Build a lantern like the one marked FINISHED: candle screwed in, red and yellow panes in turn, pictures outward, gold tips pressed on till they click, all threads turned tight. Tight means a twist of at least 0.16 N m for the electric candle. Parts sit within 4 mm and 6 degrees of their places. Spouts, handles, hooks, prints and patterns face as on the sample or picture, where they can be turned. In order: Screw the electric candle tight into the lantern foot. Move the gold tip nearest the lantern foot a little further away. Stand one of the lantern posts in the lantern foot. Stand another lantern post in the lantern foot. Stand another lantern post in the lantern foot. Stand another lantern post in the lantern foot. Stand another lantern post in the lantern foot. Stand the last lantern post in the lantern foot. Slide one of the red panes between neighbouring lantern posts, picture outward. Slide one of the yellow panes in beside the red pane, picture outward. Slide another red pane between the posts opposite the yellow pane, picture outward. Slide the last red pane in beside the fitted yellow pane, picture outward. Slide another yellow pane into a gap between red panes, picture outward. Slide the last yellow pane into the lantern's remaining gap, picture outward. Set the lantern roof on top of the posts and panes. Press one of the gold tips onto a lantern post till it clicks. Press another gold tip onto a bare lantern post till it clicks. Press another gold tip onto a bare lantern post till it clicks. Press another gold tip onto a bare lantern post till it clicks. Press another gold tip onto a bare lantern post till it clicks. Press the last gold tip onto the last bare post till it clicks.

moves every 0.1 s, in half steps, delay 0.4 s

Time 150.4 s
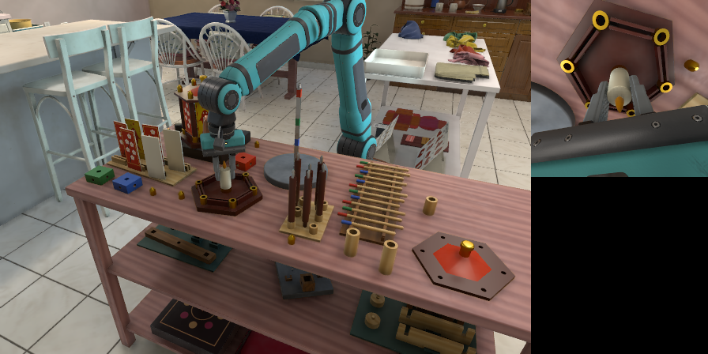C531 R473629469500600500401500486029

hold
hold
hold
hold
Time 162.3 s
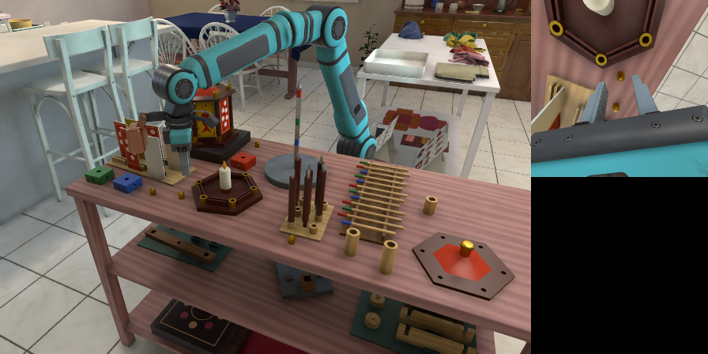C531 R446623466501600500516500401036

R502498500500500500500
hold
hold
R501508504
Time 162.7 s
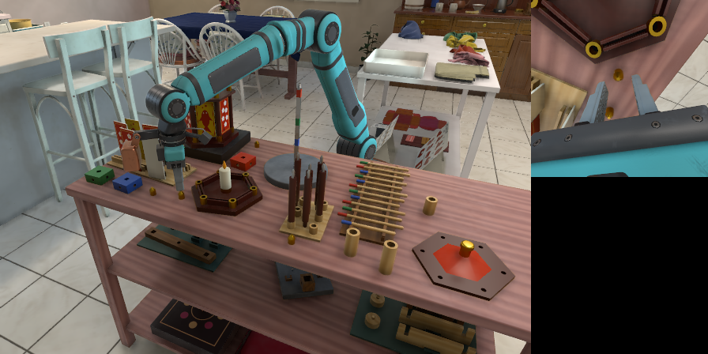C531 R442633465500600500522500402036

R499520506500502500500
R499536504
R501544502
R502540500
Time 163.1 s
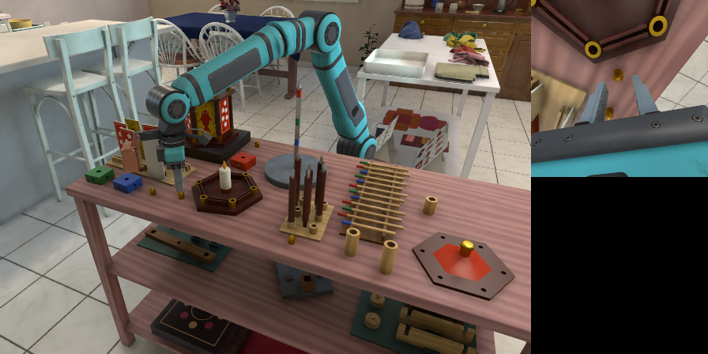C531 R442633465500600500522500402036

R504530501
R504516501
hold
R502500500
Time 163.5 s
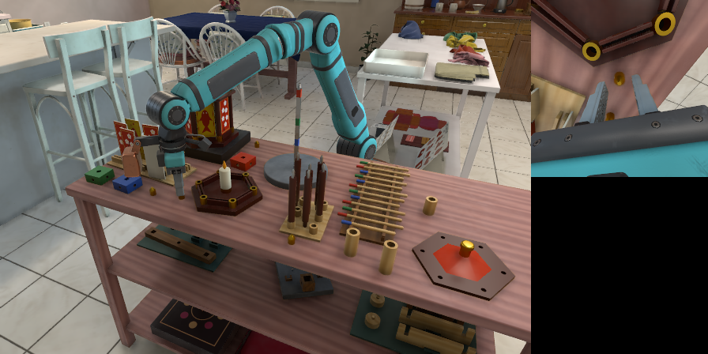C531 R442638466500600500521500402036

hold
hold
R502496500500500500464
hold
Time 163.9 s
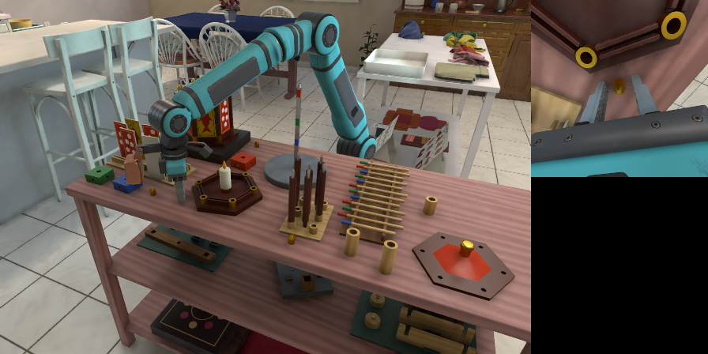C531 R442642466500600500521500402036

hold
hold
R502488500
R502470500
R495454497
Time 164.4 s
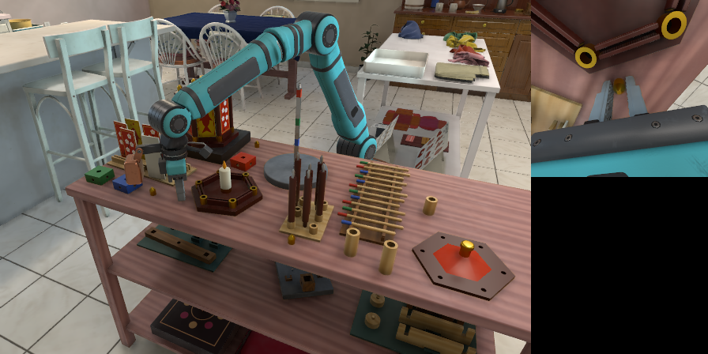C531 R442642466500600500521500402016

R480446489
R462458478
R446480466
R448504467
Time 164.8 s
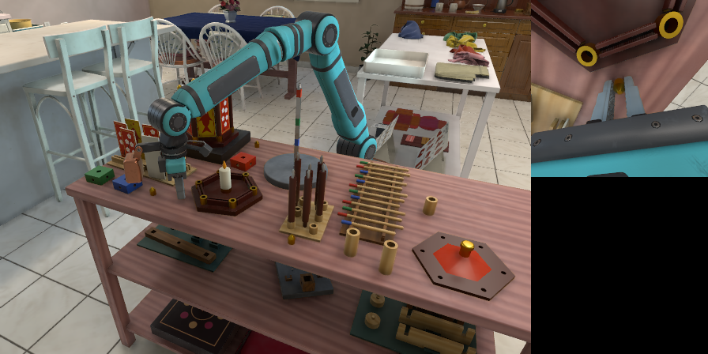C531 R442640465500600500521500402016

R462520476
R480526489
R495526497
R500524500
